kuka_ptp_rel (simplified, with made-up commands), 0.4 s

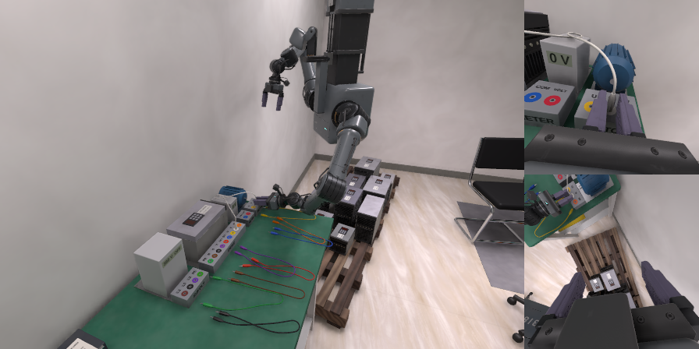R joints -1 141 47 138 -53 48 145, 312 -185 483, 18 5 -98, 61 -79 7, 94. L joints 46 45 -120 104 58 -17 -130, 448 102 65, 83 -52 -21, -53 -85 0, 19. Torso joints 510. Base. Camera 605 1297 817, -14 -88 -45, -99 17 -2

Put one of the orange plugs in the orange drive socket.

R: PTP_REL {A1 -0.06, A2 0.02, A3 0.03, A4 0.00, A5 0.05, A6 -0.06, A7 0.07}
L: PTP_REL {A1 4.06, A2 9.05, A3 -0.74, A4 12.21, A5 -5.81, A6 -0.83, A7 4.90}
